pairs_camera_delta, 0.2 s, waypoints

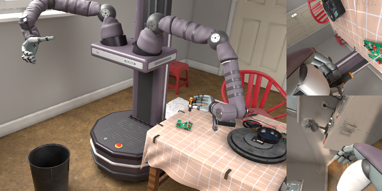R -453 -221 1286, 81 14 -56, -50 66 -56, 114, tips 15 -24 137, 21 109 141, 4 109 141, -13 110 136, -28 111 118. L 257 51 1519, -81 -9 58, -59 19 -79, 12, tips 17 -28 139, 23 -56 141, 4 -55 140, -12 -53 136, -28 -53 121. Camera 810, 7 -91 -41

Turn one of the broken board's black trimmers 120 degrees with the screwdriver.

R: position x=+0 y=-1 z=+0 rotation rx=-0.1 ry=+0.1 rz=+0.0 | L: position x=+0 y=+7 z=+1 rotation rx=-0.1 ry=+1.4 rz=+0.5 grip=-12 thumb thumb_x=+2 thumb_y=-34 thumb_z=-14 index index_x=-3 index_y=+21 index_z=-10 middle middle_x=+0 middle_y=+9 middle_z=-5 ring ring_x=+1 ring_y=+5 ring_z=-2
